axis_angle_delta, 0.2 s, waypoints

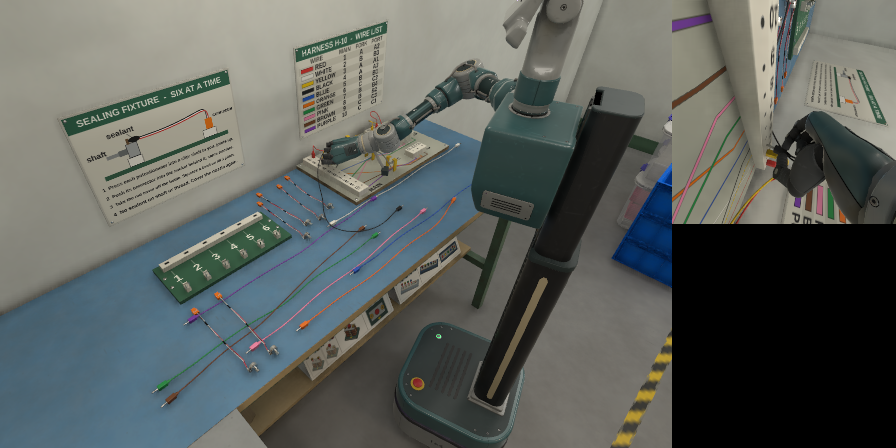R 630 -149 865, 84 -26 -48, 32 94 5, 0, tips 19 36 107, 18 56 108, 7 45 62, -10 43 55, -22 42 51. Base. Camera -3 886 1608, 38 -66 -65, -87 -50 -1

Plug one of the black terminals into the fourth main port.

position: 0.0 0.0 -0.4; rotation: -0.07 0.96 0.26 0.3; gripper: 0.0; thumb: 0.2 1.7 -1.1; index: 0.3 -1.6 -1.0; middle: 0.0 0.0 0.0; ring: -0.1 0.0 0.0; little: 0.0 0.0 0.0
base: 0.0 0.0 0.0
